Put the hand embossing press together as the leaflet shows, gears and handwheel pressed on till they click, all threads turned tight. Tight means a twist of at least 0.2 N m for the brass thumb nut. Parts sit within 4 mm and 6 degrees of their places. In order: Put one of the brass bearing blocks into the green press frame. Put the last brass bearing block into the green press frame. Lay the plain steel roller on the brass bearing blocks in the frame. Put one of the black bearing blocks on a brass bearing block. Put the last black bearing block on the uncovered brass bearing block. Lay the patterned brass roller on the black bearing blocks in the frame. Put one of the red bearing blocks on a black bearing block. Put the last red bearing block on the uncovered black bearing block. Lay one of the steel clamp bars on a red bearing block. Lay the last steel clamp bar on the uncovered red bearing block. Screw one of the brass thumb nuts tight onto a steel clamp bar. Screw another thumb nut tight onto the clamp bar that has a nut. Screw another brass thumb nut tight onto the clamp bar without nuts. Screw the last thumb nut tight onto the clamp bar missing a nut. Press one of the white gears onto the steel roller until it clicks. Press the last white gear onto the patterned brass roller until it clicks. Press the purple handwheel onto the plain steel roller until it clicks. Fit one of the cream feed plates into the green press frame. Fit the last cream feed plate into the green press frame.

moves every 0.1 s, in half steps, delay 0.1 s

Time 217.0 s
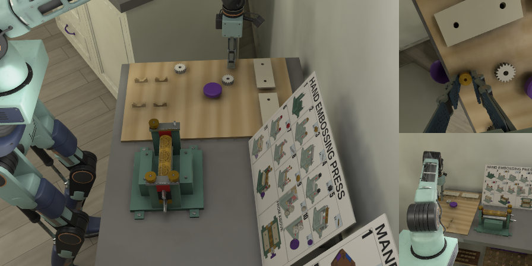C549 R522751546500600500491500400025e445650516

hold
hold
R495474491500488500500
R489448478500472500500
R479436452500452500500
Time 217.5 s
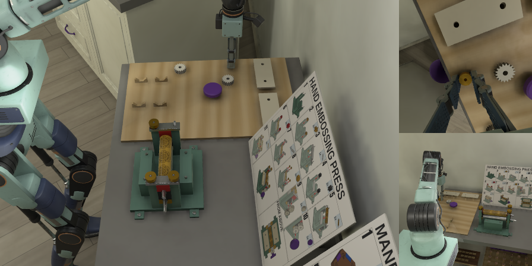C549 R521748544500600500497500400025e444645513

R468446427500434500500
R462456414501426502500
R458464409500426503500
R457468408498424501500e470442420
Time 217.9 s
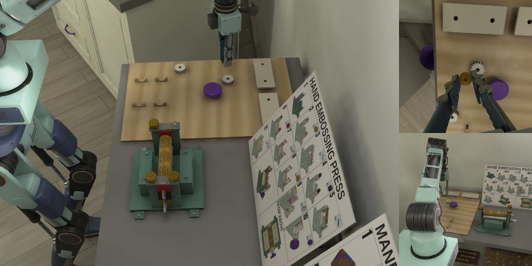C549 R514736528501600500545500411025e438627499

R458468409500426500500
R458466406500424503500
R457466405500422503500
R457468408498424501500
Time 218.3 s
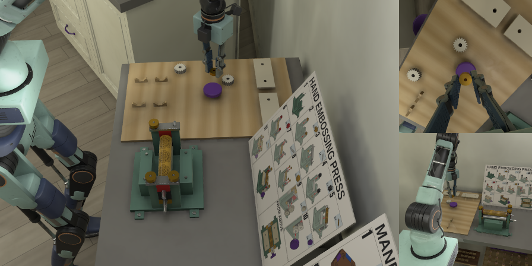C549 R504729508500600500586500449025e429617482

R458468406500424500500
R458468409501424502500
R459468408500426503500
R458468409498426501500
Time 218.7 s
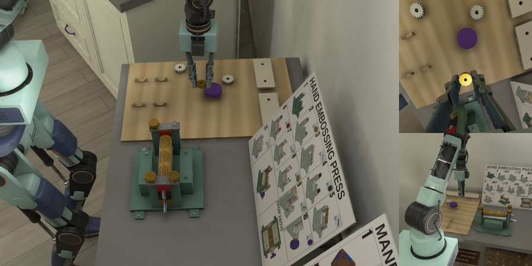C549 R495722487501600500600499505025e418609468

R457468408500424500500
R458468406500424500500
R461472409500426500500
R464480422498434501500
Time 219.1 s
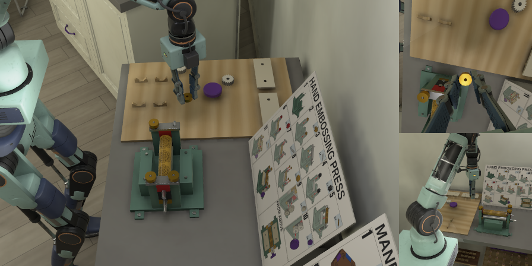C549 R486715467501600500582499558025e406605458

R469490434498444501500
R479506455500458500500
R489520475500470500500
R496518490498484501500
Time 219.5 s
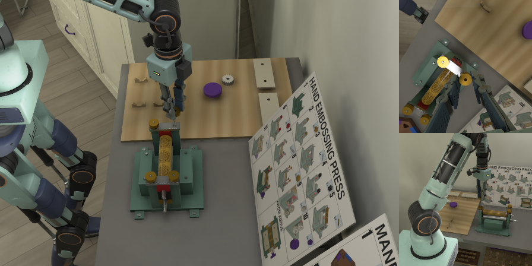C549 R479715455501600500555499584025e401605452

R500506497498494501500
hold
hold
R500502500
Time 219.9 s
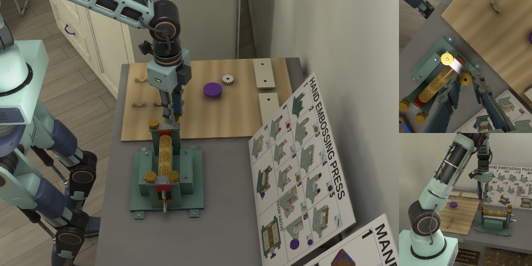C549 R479716454500600500550500586025e402605452

R498504501499500498500
R498506501
R500506500
R500514500
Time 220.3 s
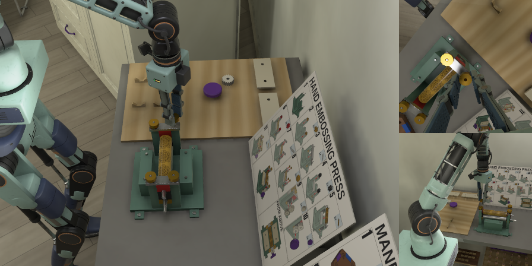C549 R479717454501600499550501587025e402605452

R500524500
R500518500
hold
hold
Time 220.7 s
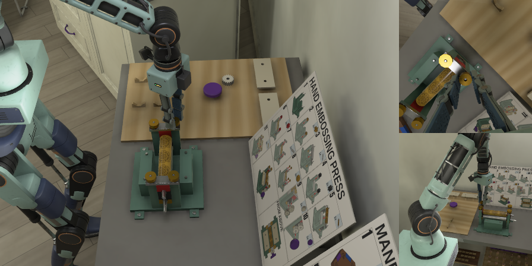C549 R479720454501600499550501586025e403606451

R500502500500550500500
R500502500500600500500
R500502500500618500500
R500502500502618499500
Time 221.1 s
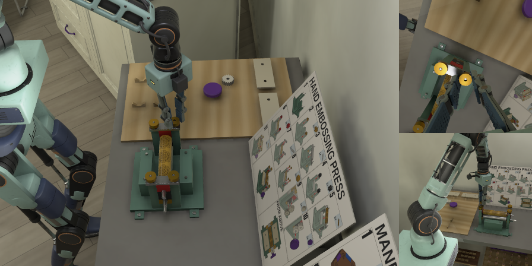C549 R479720454500600499590500544025e404604456

R500502500500618497500
R500502500499620498500
R500502500500620500500
R500502500500618500500
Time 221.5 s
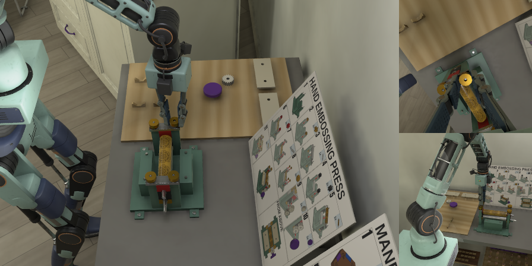C549 R479720454501600499590499457025e406602463

R500502500500618500500
R500502500500620500500e507496520
R500502500500618500500
R500502500502618499500
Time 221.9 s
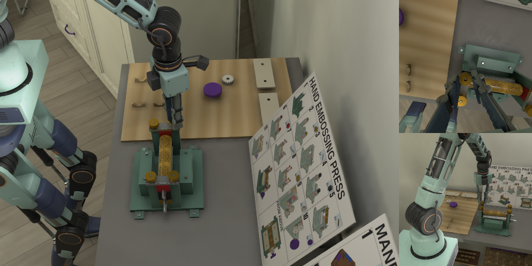C549 R479720454500600499523499403025e408601469

R500502500500618497500
R500502500500620500500
R500502500500618500500
R500502500500618500500
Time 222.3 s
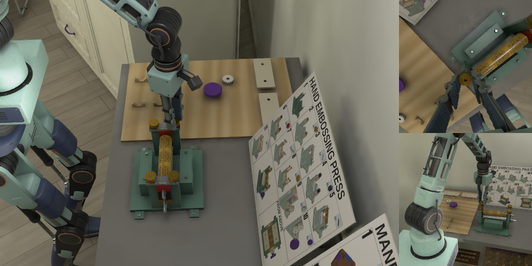C549 R479720454501600499438500421025e409601475

R500502500500618500500
R500502500499618498500
R500502500500618497500
R500502500502618499500
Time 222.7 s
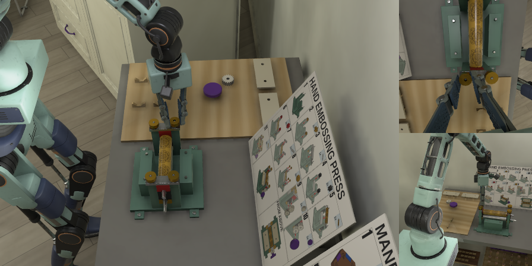C549 R479721454501600499400501499025e411601481

R500502500502618499500
R500502500499620498500
R500502500500618500500
R500502500500620500500
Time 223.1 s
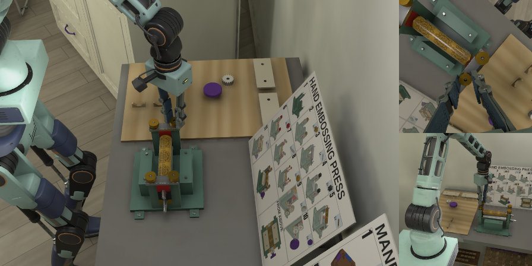C549 R479721454501600500436501577025e413602487

R500502500499620498500e507506523
R500502500500610500511
R500502500500570500500
R500502500499524498500
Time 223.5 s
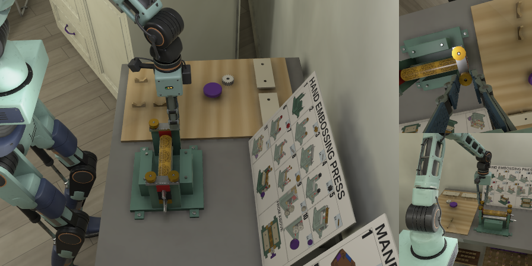C549 R479721454500600500505500600036e415603491

hold
R500500500500492500500
R502500499498450501500
R502500499498404501500
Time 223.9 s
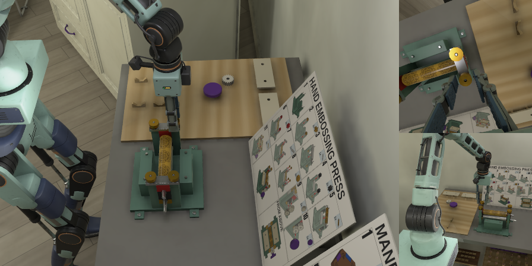C549 R479721454501600499491501600036e414603490

R500500500500386500500
R500500500500382500500
R500500500501380502500
R500498500500380503500
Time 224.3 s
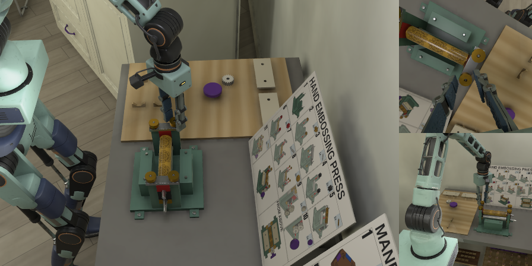C549 R479721454501600499418501557036e412602484

R500500500498380501500
R498500501500382500500
R500500500500382500500
R500500500500380500500
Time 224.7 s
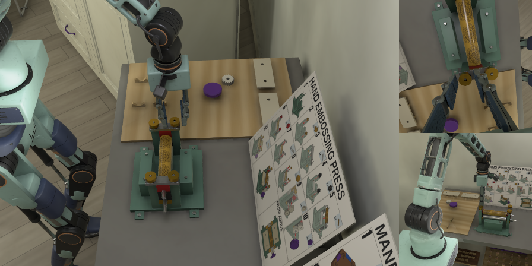C549 R479721454501600499404500471036e410601479

R500500500501382502500
R500500500501382502500
R500500500500380500500
R500500500498380501500
